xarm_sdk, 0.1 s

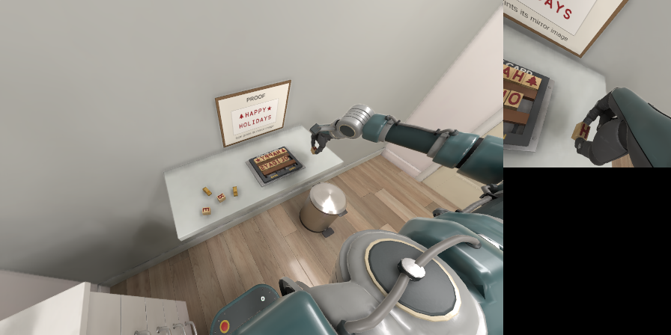R 426 -511 914, 0 -1 -100, 94 -35 0, 10, tips 15 29 124, 15 65 125, 7 44 68, -10 40 60, -21 40 54. Camera 118 -44 1385, 56 -31 -77, -49 -87 0
arm.set_servo_cartesian([425.6, -510.5, 914.0, -180.0, 0.4, 69.5])
arm.set_gripper_position(89)
arm.move_thumb(15.0, 29.3, 124.0)
arm.move_index(15.0, 64.6, 125.2)
arm.move_middle(6.6, 44.1, 68.1)
arm.move_ring(-9.6, 40.2, 59.9)
arm.move_little(-21.0, 39.6, 54.4)

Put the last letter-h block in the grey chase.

arm.set_servo_cartesian([446.4, -459.6, 914.3, -179.9, 0.4, 79.5])
arm.set_gripper_position(0)
arm.move_thumb(15.9, 39.9, 121.1)
arm.move_index(16.5, 53.7, 122.3)
arm.move_middle(6.6, 44.1, 66.0)
arm.move_ring(-9.6, 40.3, 57.8)
arm.move_little(-20.8, 39.9, 53.0)
